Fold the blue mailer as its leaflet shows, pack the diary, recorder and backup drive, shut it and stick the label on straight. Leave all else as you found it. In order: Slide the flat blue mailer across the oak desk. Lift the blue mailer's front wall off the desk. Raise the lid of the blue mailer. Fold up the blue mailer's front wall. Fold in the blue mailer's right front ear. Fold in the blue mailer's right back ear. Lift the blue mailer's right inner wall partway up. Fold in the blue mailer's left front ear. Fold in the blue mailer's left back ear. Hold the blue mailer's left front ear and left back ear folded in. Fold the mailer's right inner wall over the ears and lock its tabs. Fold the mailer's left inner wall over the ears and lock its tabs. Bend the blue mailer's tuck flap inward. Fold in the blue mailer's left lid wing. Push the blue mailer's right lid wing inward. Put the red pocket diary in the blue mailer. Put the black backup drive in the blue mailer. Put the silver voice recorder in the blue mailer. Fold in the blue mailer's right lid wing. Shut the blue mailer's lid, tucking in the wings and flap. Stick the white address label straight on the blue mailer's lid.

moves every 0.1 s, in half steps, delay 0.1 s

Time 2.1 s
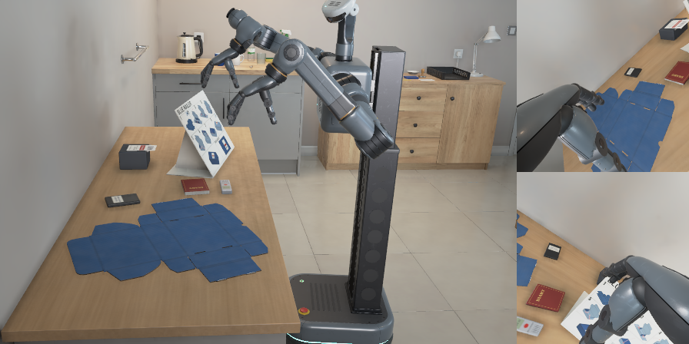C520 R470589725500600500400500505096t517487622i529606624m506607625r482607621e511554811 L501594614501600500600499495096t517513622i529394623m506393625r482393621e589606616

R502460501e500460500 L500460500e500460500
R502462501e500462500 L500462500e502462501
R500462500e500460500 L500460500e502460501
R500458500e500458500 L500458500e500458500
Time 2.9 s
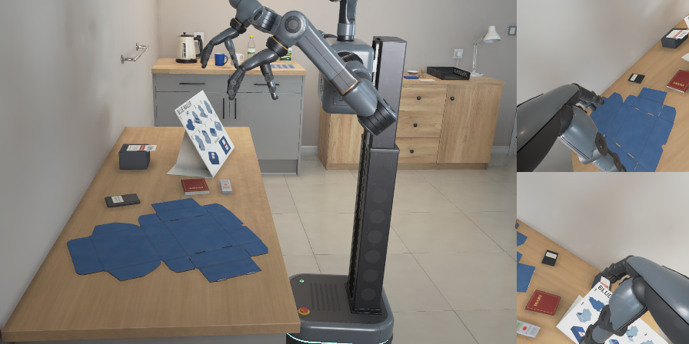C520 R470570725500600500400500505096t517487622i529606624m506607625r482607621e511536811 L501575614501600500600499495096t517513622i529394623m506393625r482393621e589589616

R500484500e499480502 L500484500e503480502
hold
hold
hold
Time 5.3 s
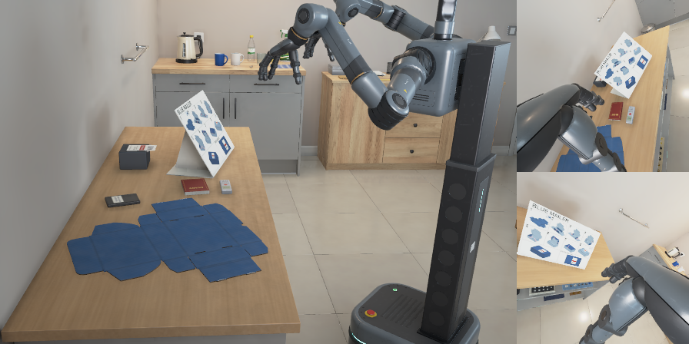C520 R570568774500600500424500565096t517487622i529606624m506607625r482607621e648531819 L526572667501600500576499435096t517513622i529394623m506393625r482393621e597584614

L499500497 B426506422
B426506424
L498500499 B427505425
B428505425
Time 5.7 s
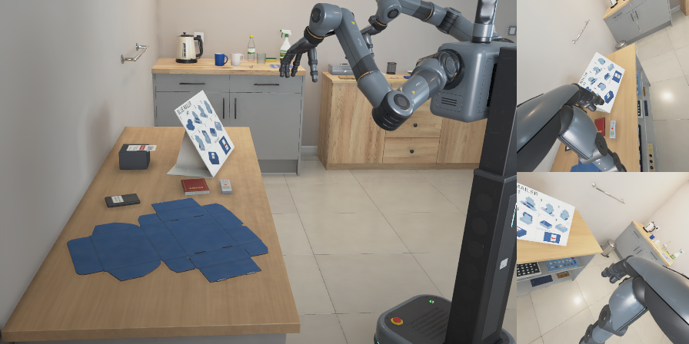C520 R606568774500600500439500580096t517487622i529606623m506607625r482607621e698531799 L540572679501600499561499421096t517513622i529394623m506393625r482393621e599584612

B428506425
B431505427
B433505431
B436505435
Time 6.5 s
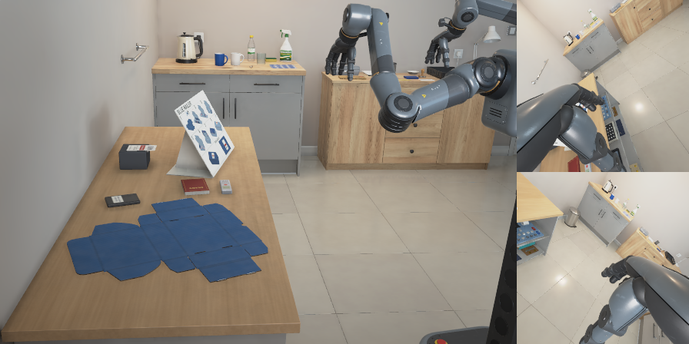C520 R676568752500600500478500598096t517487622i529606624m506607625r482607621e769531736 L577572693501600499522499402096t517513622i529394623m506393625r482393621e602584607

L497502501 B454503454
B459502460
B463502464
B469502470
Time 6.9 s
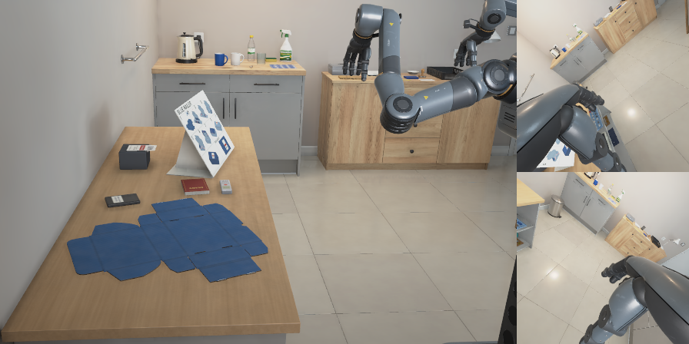C520 R699568735500600500495500600096t517487622i529606624m506607625r482607621e787531707 L591572694500600499505499400096t517513622i529394623m506393625r482393621e602584606

R496500502 B474501476
L498500503 B479501483
L497500501 B484501489
L497502501 B490501492
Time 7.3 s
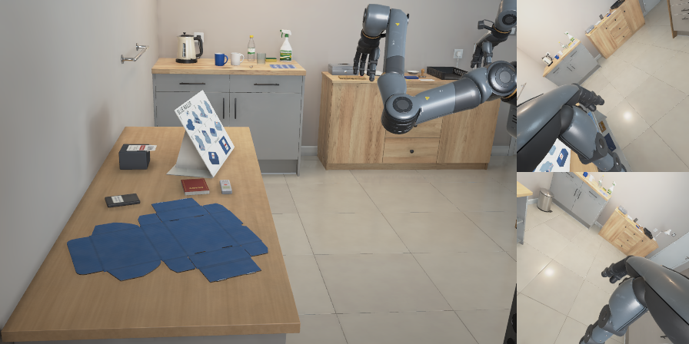C520 R709568726500600500503500600096t517487622i529606623m506607625r482607621e795531689 L598572693500600499498499400096t517513622i529394623m506393625r482393621e602584604

B496501497
B500501501
B500501506
B500501512
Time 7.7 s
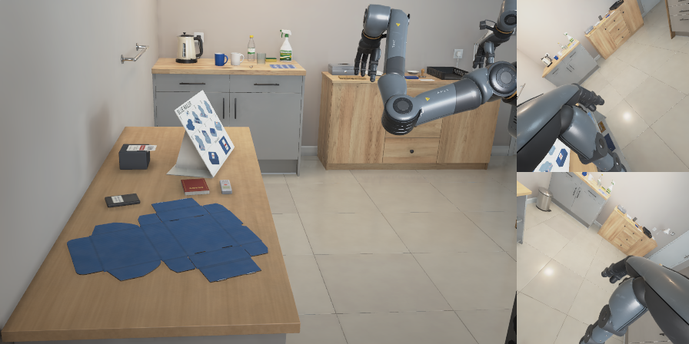C520 R709568724500600500503500600096t517487622i529606623m506607625r482607621e796531686 L598572691500600499497499400096t517513622i529394623m506393625r482393621e602584603

B500501520
R496498495 L497498493 B500501527
B500501534
B500501541
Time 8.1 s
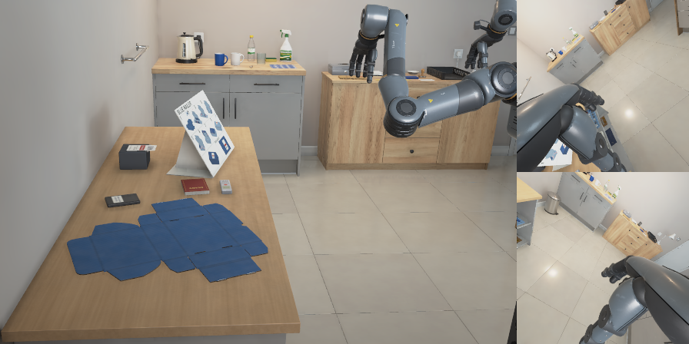C520 R702568723500600500498500600096t517487622i529606623m506607625r482607621e791531690 L593572684500600499503499400096t517513622i529394623m506393625r482393621e602584596

B500501545
B500501550
B500501556
L499500497 B499501562
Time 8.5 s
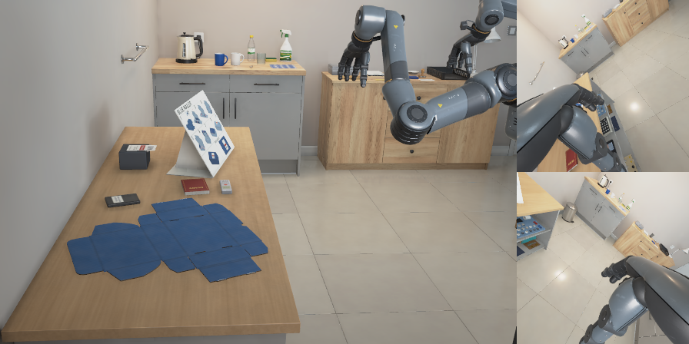C520 R682568719500600500482500598096t517487622i529606624m506607625r482607621e778531698 L581572663501600499518499402096t517513622i529394623m506393625r482393621e604584580

R499500497 B499501566
L499500497 B499501571
B499501573
R500500500 B499501577
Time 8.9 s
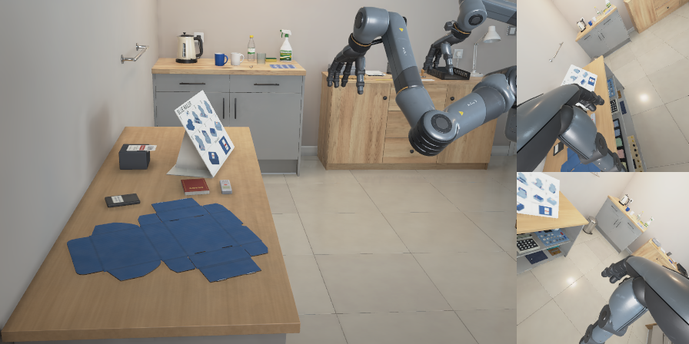C520 R659568707500600500463500593096t517487622i529606623m506607625r482607621e757531706 L571572633501600499538499407096t517513622i529394623m506393625r482393621e610585556

L501498498 B500501580
B500501583
B499501584
B499501585
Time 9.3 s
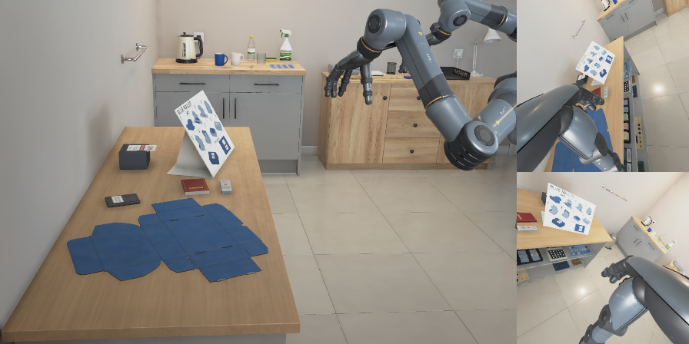C520 R638568691500600500444500583096t517487622i529606623m506607625r482607621e731531711 L568572600501600500556499417096t517513622i529394623m506393625r482393621e623585530

R502498497 B499501586
B499501586
B498501586
B498501584
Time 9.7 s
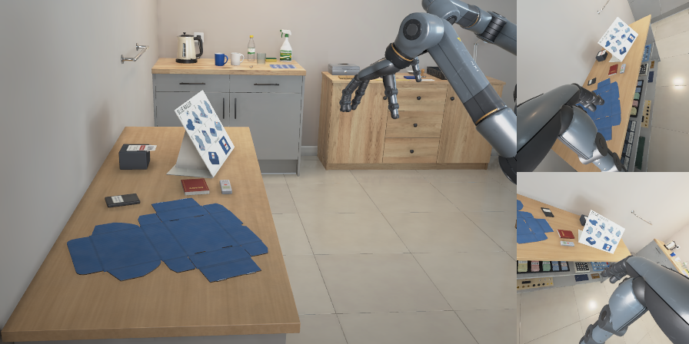C520 R617568666500600500425500566096t517487622i529606623m506607625r482607621e702531709 L573572560501600500575499434096t517513622i529394623m506393625r482393621e644585507

B499502583
B499502581
B499502579
B499502575
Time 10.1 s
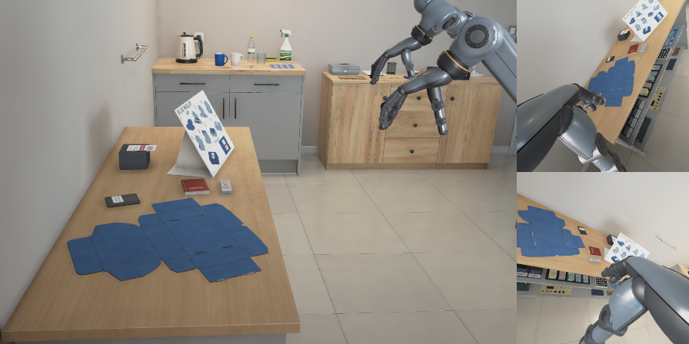C520 R603568633500600500409500542096t517487622i529606624m506607625r482607621e676531700 L589572519501600500591499458096t517513622i529394623m506393625r482393621e670585489

B499502573
B498502568
B498502564
R501500503 B498502559
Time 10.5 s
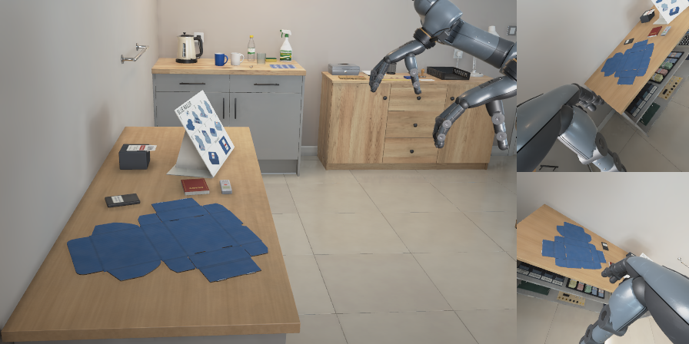C520 R598568607500600500402500522096t517487622i529606623m506607625r482607621e655531686 L610572492501600500598499478096t517513622i529394623m506393625r482393621e695585480

L501500503 B498502554
B498502549
B498502544
B498502538
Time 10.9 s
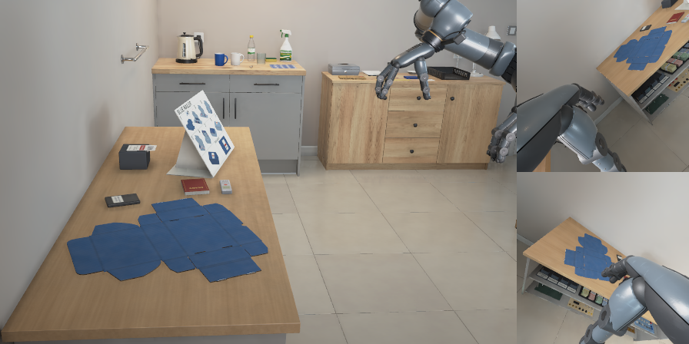C520 R599568587500600500400500506096t517487622i529606623m506607625r482607621e641531674 L628572475501600500600499494096t517513622i529394623m506393625r482393621e715585477

L499498502 B499503531
R501498503 B499503525
B499503518
R499500504 L498500503 B499503511
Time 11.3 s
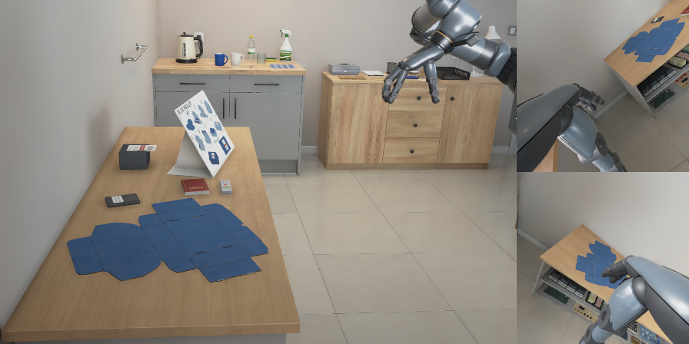C520 R600568575500600500400500497096t517487622i529606623m506607625r482607621e634531665 L640572467501600501600499503096t517513622i529394623m506393625r482393621e727584476

B499503506
R499500502 B503503501
B511503500
B520503497
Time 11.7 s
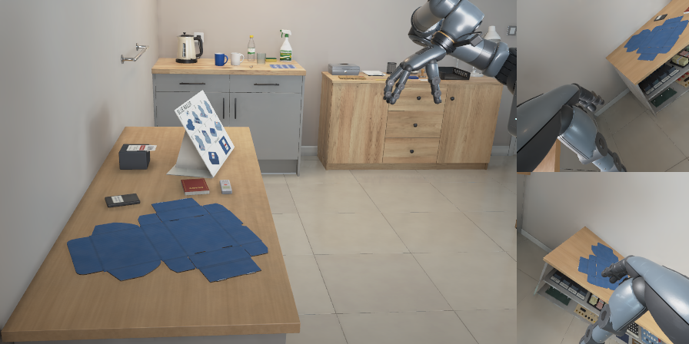C520 R601567573500600500400500495096t517487622i529606624m506607625r482607621e632531663 L642572465501600500600499505096t517513622i529394623m506393625r482393621e730584476

B529502491
B537501485
B545501485
B552500488
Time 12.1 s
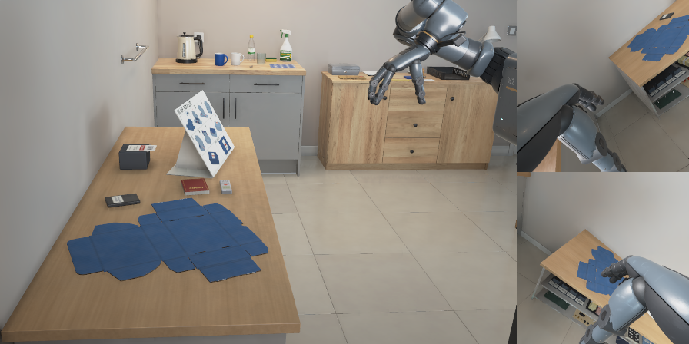C520 R587568570500600500400500494096t517487622i529606624m506607625r482607621e619531661 L630572463500600501600499507096t517513622i529394623m506393625r482393621e720584476

B558500488
B563499489
B565499491
B569499492
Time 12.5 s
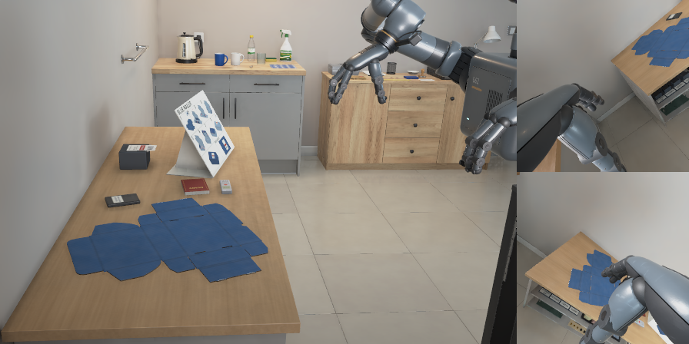C520 R561568569500600500400500494096t517487622i529606624m506607625r482607621e595531659 L604572462501600501600499506096t517513622i529394623m506393625r482393621e695584474

B570498493
B570498493
B569498495
B566498498
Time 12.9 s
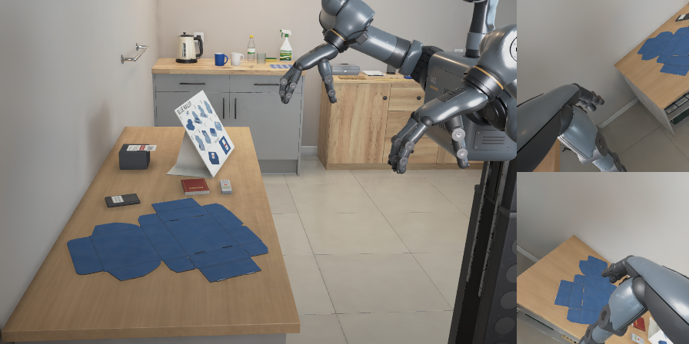C520 R534568569500600500400500495096t517487622i529606623m506607625r482607621e566531659 L576572461501600501600499505096t517513622i529394623m506393625r482393621e664584472

B561498498
B556498500
B550498501
B543498502
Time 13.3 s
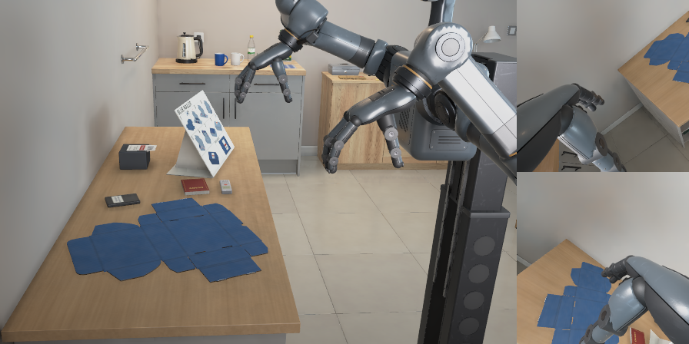C520 R504568568500600500400500496096t517487622i529606623m506607625r482607621e539531658 L545572460501600501600499504096t517513622i529394623m506393625r482393621e636584471

B535498503
B527498504
B518499505
L507498500 B509499505
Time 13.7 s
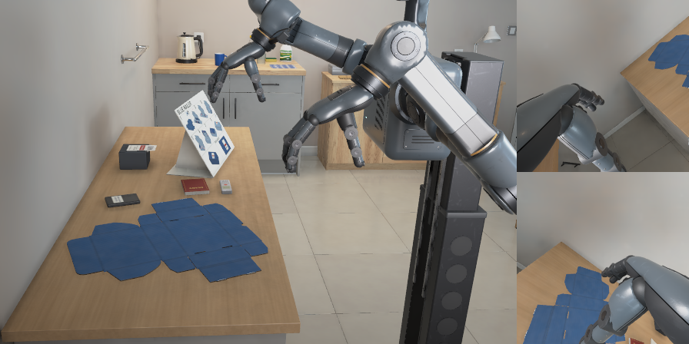C520 R490568568500600500400500496096t517487622i529606623m506607625r482607621e524531658 L531573460501600500600499504096t517513622i529394623m506393625r482393621e620584470

hold
hold
hold
hold
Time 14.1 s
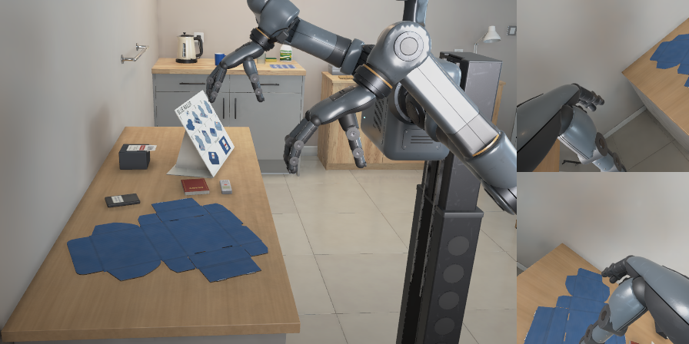C520 R490568566500600500400500495096t517487622i529606623m506607625r482607621e520531656 L532572459501600501600499505096t517513622i529394623m506393625r482393621e619584470

hold
hold
hold
hold
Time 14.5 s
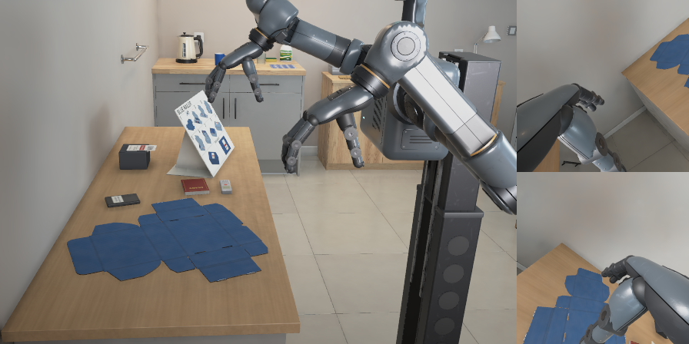C520 R489568567500600500400500495096t517487622i529606623m506607625r482607621e521531657 L530572459501600500600499505096t517513622i529394623m506393625r482393621e619584470

B500500500
R502502497497500498500
R507508490491502492500
R513516480482504484500e495516504
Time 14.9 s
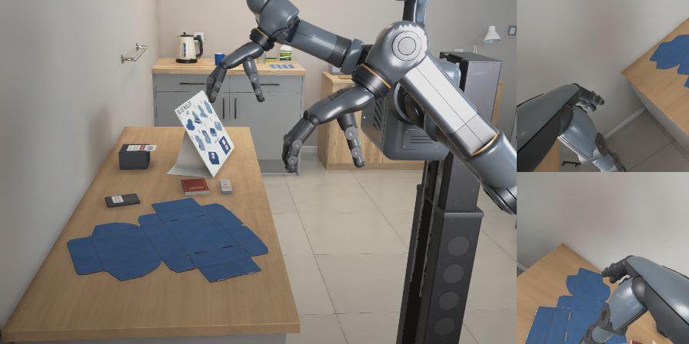C520 R490568566501600498400501495096t517487622i529606623m506607625r482607621e521531657 L531572459501600500600499505096t517513622i529394623m506393625r482393621e619584470

R521520471473506475500e494522506
R530520462464508467500e492530509
R535516454455514459500e491538511
R537510448447520449500e490548512
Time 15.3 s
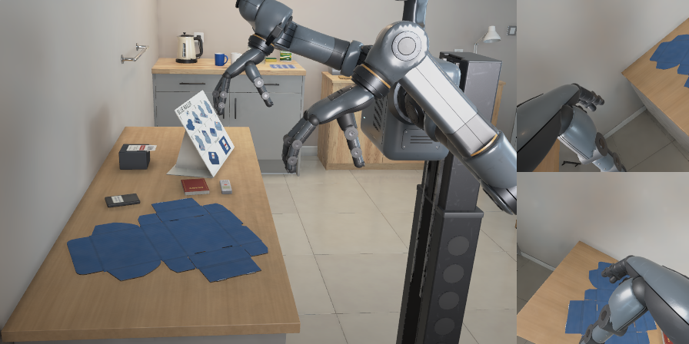C520 R496572558521595476402521498096t517487622i529606623m506607625r482607621e519536658 L531572459501600501600499505096t517513622i529394623m506393625r482393621e619584470

R537498443442526438500e490558515
R533482443438532426500e492564516
R522464445436540415500e495566518
R502446453434548404500e499574521
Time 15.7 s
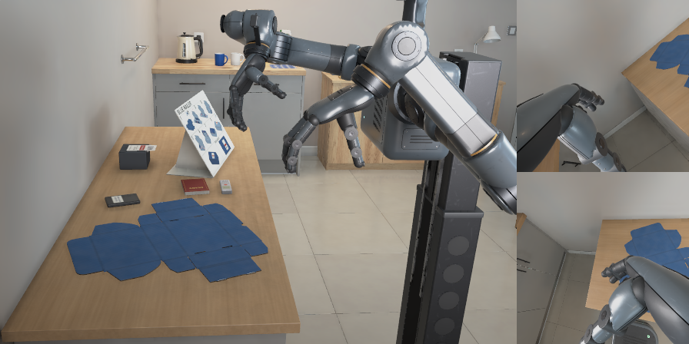C520 R504569544549557434424565499096t517487622i529606623m506607625r482607621e517548660 L531572459501600501600499505096t517513622i529394623m506393625r482393621e619584470

R474432466431554393500e501580520
R437426487433558380500e508584524
R397432511433562368500e514590523
R358452541436564357500e521596523
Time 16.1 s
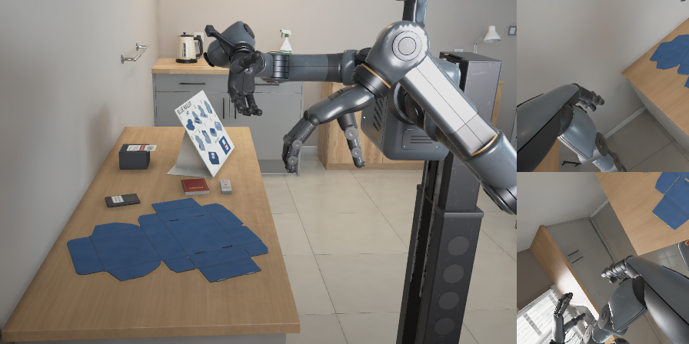C520 R498554537535489407480596481096t517487622i529606623m506607625r482607621e518563664 L531572459501600501600499505096t517513622i529394623m506393625r482393621e619584470

R326486572435562347500e529596526
R306532603434562342500e536596526
R301586628433560339500e542594523
R313638650430560340500e550590523
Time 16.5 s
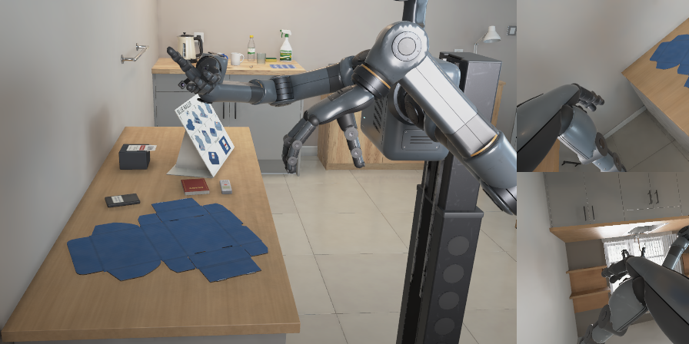C520 R454552555440457433554539426096t517487622i529606623m506607625r482607621e523583669 L531572459501600501600499505096t517513622i529394623m506393625r482393621e619585470

R333688668428562340500e555586522
R367724678428566348500
R403740685433570361500
R441726681446572378500e545552508
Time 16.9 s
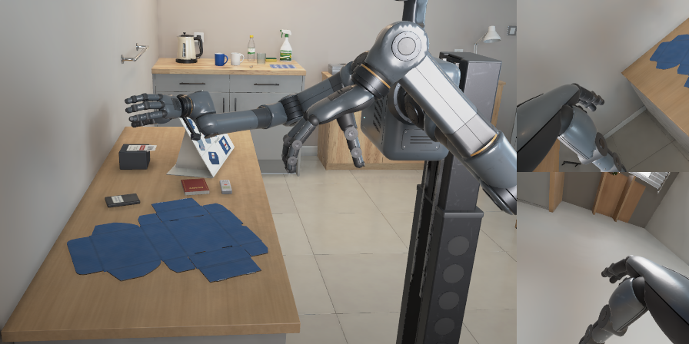C520 R422590588406522474514456411096t517487622i529606623m506607625r482607621e533599674 L531572459501600501600499505096t517513622i529394623m506393625r482393621e619584470

R469700671460570397500e535538501
R492662650478560416500e519524496
R504620632492550432500e507512493
R512590613499540440500e497504491
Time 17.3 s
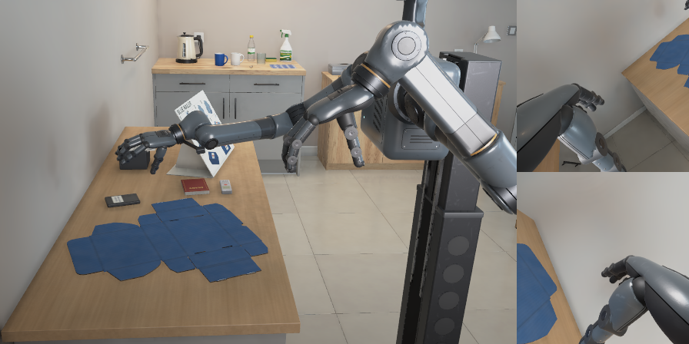C520 R416638629446584500430455445096t517487622i529606623m506607625r482607621e540607675 L531572459501600500600499505096t517513622i529394623m506393625r482393621e619584470

R519564596503530447500e490496489
R523544577505520456500e488492490
R525530564505512463500e487490491
R525522550503508466500e486490493
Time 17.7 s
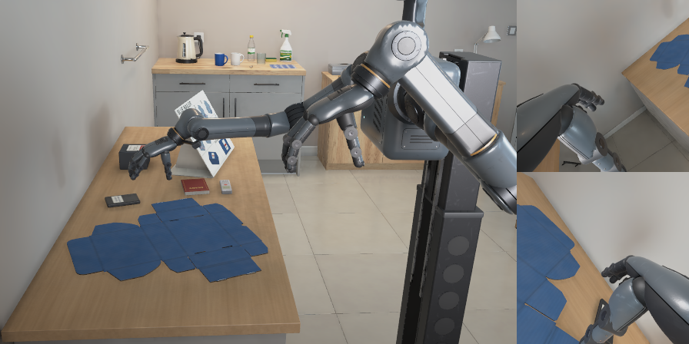C520 R421651649481598509409486461096t517487622i529606623m506607625r482607621e539607674 L531572459501600500600499505096t517513622i529394623m506393625r482393621e619584470

R525514535503504471500e487490494
R521510526501500477500e490490493
R517506518499500483500e492492495
R512502510500500488500e495496497
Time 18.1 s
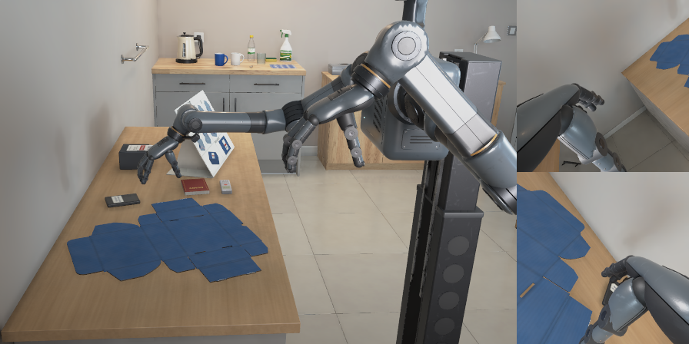C520 R427654656501600509407505463096t517487622i529606623m506607625r482607621e537605672 L531572459501600500600499505096t517513622i529394623m506393625r482393621e619584470

R508502505
hold
hold
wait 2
L498504499
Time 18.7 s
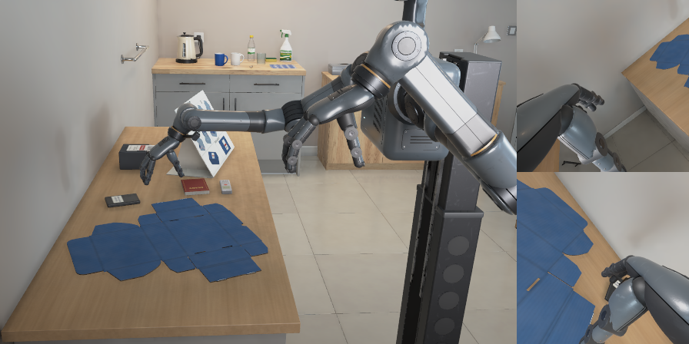C520 R429655657505599510408508463096t517487622i529606623m506607625r482607621e536605672 L531572459501600500600499505096t517513622i529394623m506393625r482393621e619584470

L494516494503496499500
L489532488506492499500e494518506
L485550483507488497500e489530510
L479566481509486494500e485538512
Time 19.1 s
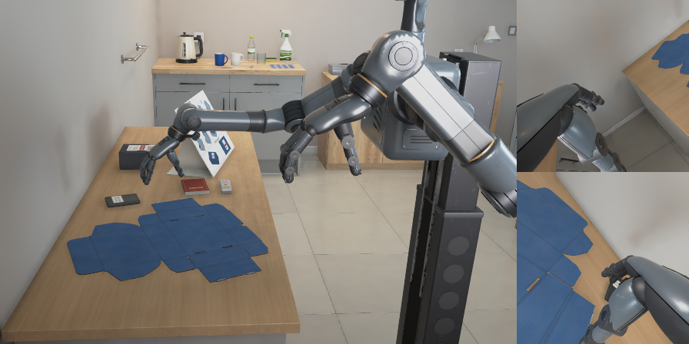C520 R429655657505599510408508463096t517487622i529606623m506607625r482607621e536604672 L529577458502600503600498509096t517513622i529394623m506393625r482393621e619586471

L472582484510484492500e484542513
L466598490510482492500e479550517
L460610500508484491500e475556524
L452620514509486489500e469560530
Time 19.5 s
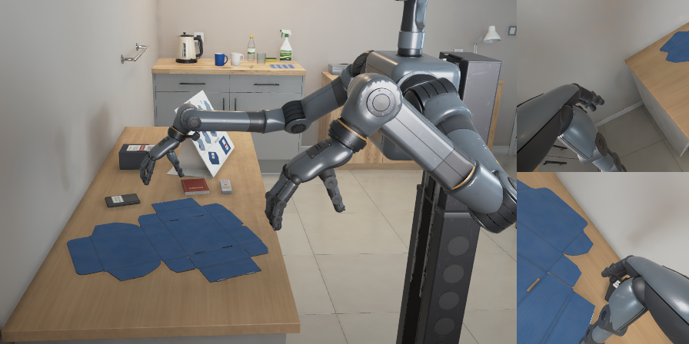C520 R429655657505599510408508463096t517487622i529606623m506607625r482607621e536605672 L524593455506599510598492519096t517513622i529394623m506393625r482393621e615595474

L446628532508488488500e463562535
L438632550505490489500e459564540
L433632573502494489500e453562546
L429626597498498489500e450560551
